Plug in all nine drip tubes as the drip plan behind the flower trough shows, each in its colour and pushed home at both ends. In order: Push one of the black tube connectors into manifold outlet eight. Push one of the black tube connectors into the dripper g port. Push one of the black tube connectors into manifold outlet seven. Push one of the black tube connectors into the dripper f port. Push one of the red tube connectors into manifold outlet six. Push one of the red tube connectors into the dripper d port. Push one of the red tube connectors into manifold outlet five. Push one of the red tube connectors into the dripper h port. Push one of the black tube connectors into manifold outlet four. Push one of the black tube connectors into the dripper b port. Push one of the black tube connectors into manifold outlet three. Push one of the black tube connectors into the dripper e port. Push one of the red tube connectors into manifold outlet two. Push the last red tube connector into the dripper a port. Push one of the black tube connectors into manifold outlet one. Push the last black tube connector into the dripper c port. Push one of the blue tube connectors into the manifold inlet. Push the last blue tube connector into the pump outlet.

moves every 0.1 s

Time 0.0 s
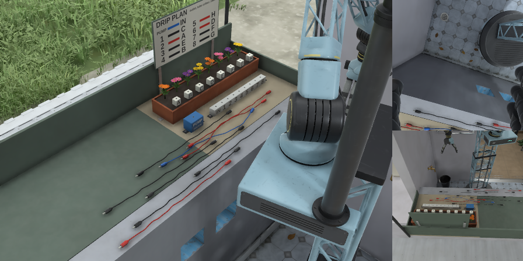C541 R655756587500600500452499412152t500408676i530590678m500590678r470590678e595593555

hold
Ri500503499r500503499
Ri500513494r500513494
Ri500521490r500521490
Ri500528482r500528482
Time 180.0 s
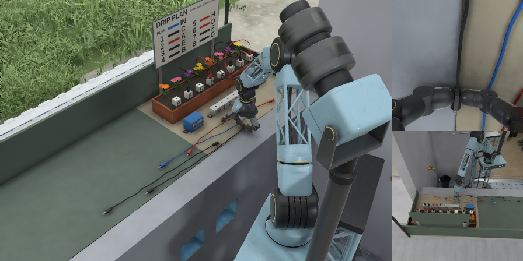C541 R560838642505599509429497570006t500483657i530610669m500513660r470607670e578687556

R501478498513508506500i500495503r500494503
R503478497517511508500i500496503m500473482r500493504
R504476498519512508500i500495503r500493504
R505474498519513508500i500497502r500494503
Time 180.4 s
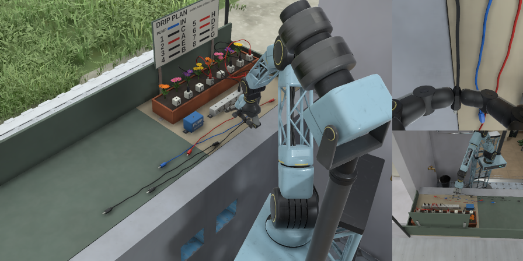C541 R561828642499595531440474576006t500483657i530605672m500513660r470601674e578678543

R507475499518514508500i500501499
R511479500516514507500i500500499
R513484501514514506500r500498501
R517486503513515506500i500497501r500498501
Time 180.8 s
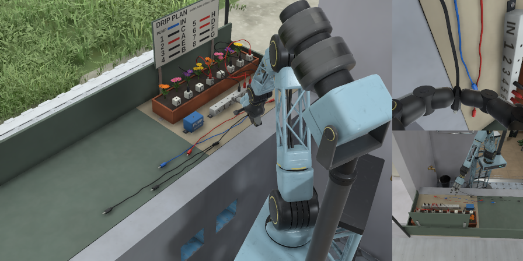C541 R565819642498585553460451578006t500483657i530603673m500513660r470597676e571671532

R522486504514517507500i500494503
R528487505514518508500
R531490506512519509500i500494503r500499500
R534493507510520511500
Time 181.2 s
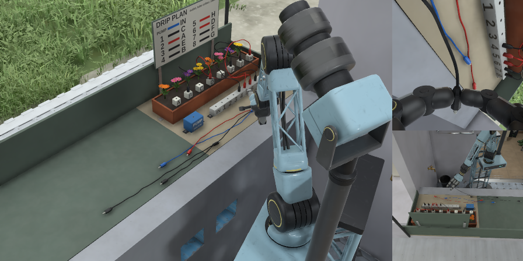C541 R576813644505574568487433573006t500483657i530597675m500513660r470595677e564670529

R535495507509520512500
R537495509508519514500e511502508
R537495511506518516500e516503509
R534495517505516518500e521503510
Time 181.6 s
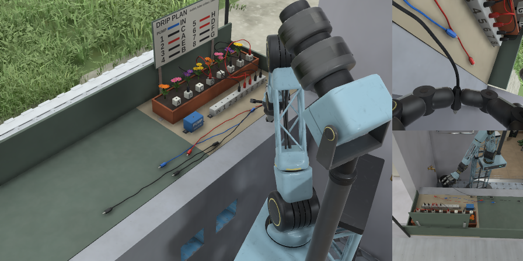C541 R591811648510567573522427564006t500483657i530596676m500513660r470594676e569671531

R526493525504514519500e524505512
R514493532504513521500e526506513
R497493535504511522500
R483493534505509523500
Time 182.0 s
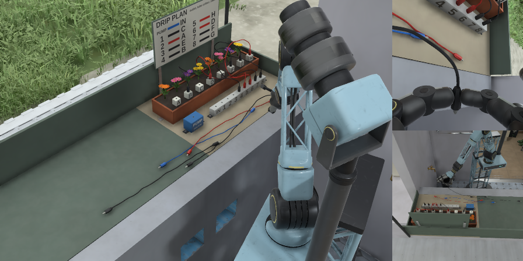C541 R597809661505565576554435553006t500483657i530596676m500513660r470594676e579674537

R475493532506508523500
R470495529507506523500
R467495528509505523500
R466497526510504524500
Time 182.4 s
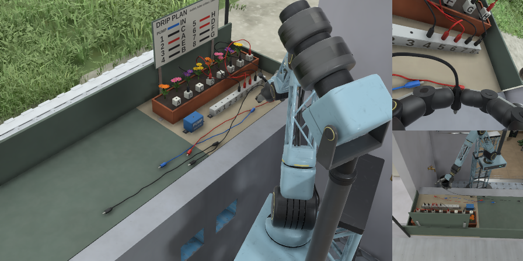C541 R586806674493557582578452540006t500483657i530596676m500513660r470594676e589678543

R463497526510503524500
R462499527511502523500
R459500528513502522500
R457503529514503522500
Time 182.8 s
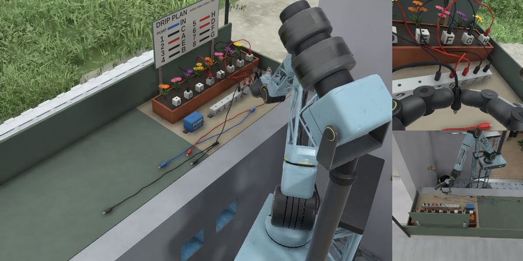C541 R570805686482540590592475530006t500483657i530596676m500513660r470594676e595686553

R454506532515503521500
R457515529514503519500
R467528522513503516500
R480534513510502512500e490547538
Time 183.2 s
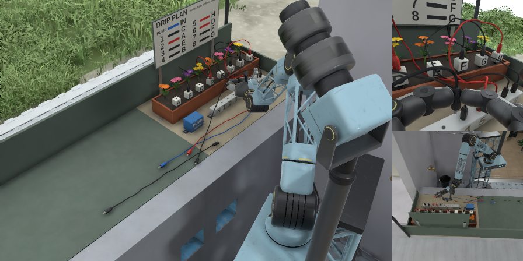C541 R554810698479517596597496522006t500483657i530596676m500513660r470594676e594704570

R489532505506501506500
R495523500
R500512499
hold
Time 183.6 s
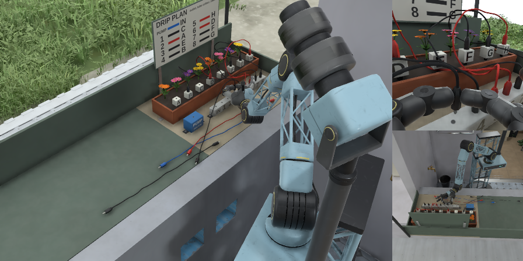C541 R551820700479510597598500521006t500483657i530596676m500513660r470594676e592714578

hold
hold
hold
hold
R498504499500500499500
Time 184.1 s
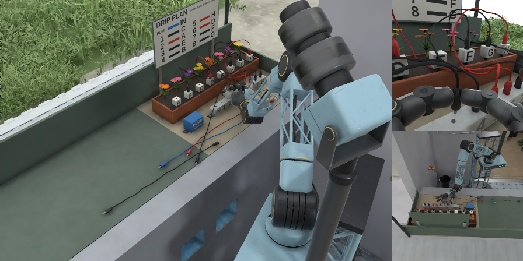C541 R551820700479510597598500521006t500483657i530596676m500513660r470594676e592714578

R497509498501500498500
R498510498
R500508499
R500505500
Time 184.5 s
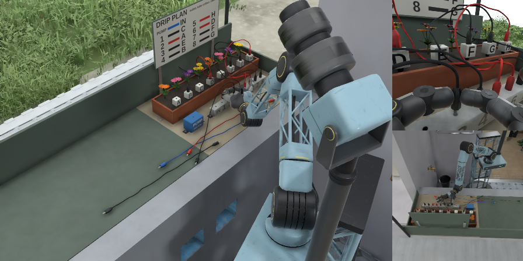C541 R551824699479510597598498521006t500483657i530596676m500513660r470594676e591717579

R499505500
R499505500
R500505500
hold
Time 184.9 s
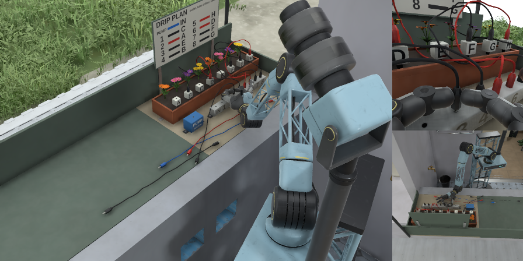C541 R550825700479510597598498521006t500483657i530596676m500513660r470594676e591718580

hold
hold
R500504499
R500507499
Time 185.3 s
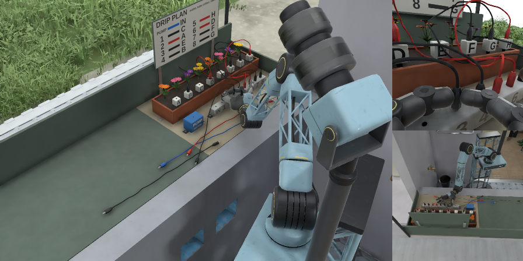C541 R550826699479510597598498521006t500483657i530596676m500513660r470594676e591719581

R500509499
R500509500
R500510500
R500511500
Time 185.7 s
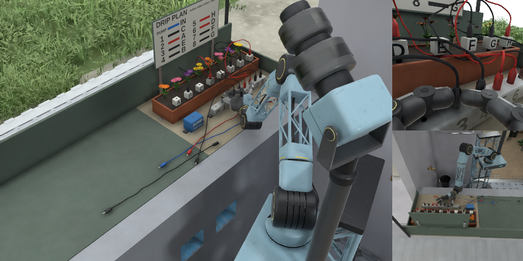C541 R550828700479509597598498521006t500483657i530596676m500513660r470594676e591720581

R500509499
hold
hold
R500502500
R500498500
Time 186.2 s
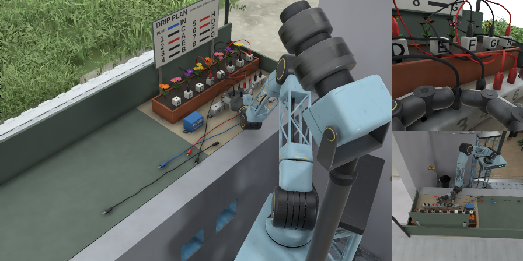C541 R550828700479510597598498521006t500483657i530596676m500513660r470594676e591720581

R500497500
hold
hold
R499499500
R499501500t500512493i500499500m500479487
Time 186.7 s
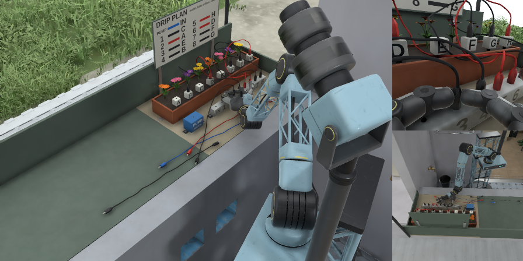C541 R550828700479510597598498521006t500483657i530596676m500513660r470594676e591720581

Rt500504498m500492496
Rt500499500i500501500m500499500
R500500500i500501500m500499500
R500499501t500499500m500500499
R500498501t500499500
